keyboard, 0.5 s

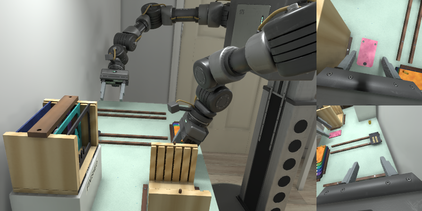R -160 350 927, -1 64 -77, -100 0 1, 63. L 71 401 630, -43 90 0, -1 0 100, 75. Camera 441, 2 37 93, 100 -6 0

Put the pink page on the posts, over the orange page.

L> a1 f22
